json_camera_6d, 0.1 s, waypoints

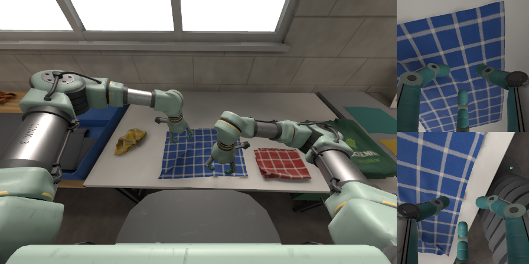R 94 146 564, 0 69 73, -25 70 -66, 48, tips 0 -32 147, 27 16 146, -28 16 146. L -89 21 673, 3 54 84, -36 -78 52, 47, tips 0 32 147, 27 -16 146, -28 -16 146. Base. Head 0 49. Camera 1429, 0 -66 -75
{"right": {"position": [0.094, 0.146, 0.564], "rotation": [0.968, 0.185, -0.173, -0.253, 0.703, -0.664], "gripper": 0.048, "thumb": [0.000, -0.032, 0.147], "index": [0.027, 0.016, 0.146], "middle": [-0.028, 0.016, 0.146]}, "left": {"position": [-0.089, 0.021, 0.673], "rotation": [-0.931, 0.319, -0.175, -0.363, -0.776, 0.516], "gripper": 0.047, "thumb": [0.000, 0.032, 0.147], "index": [0.027, -0.016, 0.146], "middle": [-0.028, -0.016, 0.146]}, "base": [0.000, 0.000, 0.000], "head": [0.000, 0.849]}

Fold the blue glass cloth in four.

{"right": {"position": [0.069, 0.154, 0.573], "rotation": [0.855, 0.375, -0.359, -0.519, 0.615, -0.594], "gripper": 0.048, "thumb": [0.000, -0.033, 0.147], "index": [0.027, 0.016, 0.146], "middle": [-0.028, 0.016, 0.146]}, "left": {"position": [-0.057, -0.005, 0.707], "rotation": [-0.978, 0.193, -0.082, -0.207, -0.835, 0.509], "gripper": 0.047, "thumb": [0.000, 0.032, 0.147], "index": [0.027, -0.016, 0.146], "middle": [-0.028, -0.016, 0.146]}, "base": [0.000, 0.000, 0.000], "head": [0.009, 0.847]}
